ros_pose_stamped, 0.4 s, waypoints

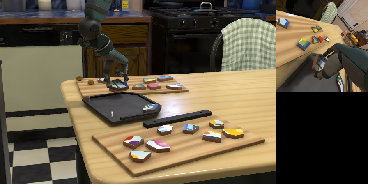R 347 201 820, 1 -2 -100, 83 56 0, 36, tips 14 12 124, 15 81 125, 6 45 63. Base. Camera 409 -1138 1198, 1 96 -29, 100 0 2
pose: {position: {x: 0.3471, y: 0.2011, z: 0.8202}, orientation: {x: 0.469, y: 0.883, z: -0.005, w: 0.008}}
gripper: {position: 0.0358}
thumb: {thumb_x: 0.0145, thumb_y: 0.0118, thumb_z: 0.1243}
index: {index_x: 0.0152, index_y: 0.0805, index_z: 0.1253}
middle: {middle_x: 0.0063, middle_y: 0.0447, middle_z: 0.0631}
base: {forward: 0.0000, left: 0.0000, turn_left: 0.000}

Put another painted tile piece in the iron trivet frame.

pose: {position: {x: 0.4168, y: 0.1291, z: 0.8134}, orientation: {x: 0.617, y: 0.787, z: 0.013, w: -0.015}}
gripper: {position: 0.0209}
thumb: {thumb_x: 0.0161, thumb_y: 0.0254, thumb_z: 0.1225}
index: {index_x: 0.0163, index_y: 0.0671, index_z: 0.1236}
middle: {middle_x: 0.0063, middle_y: 0.0447, middle_z: 0.0630}
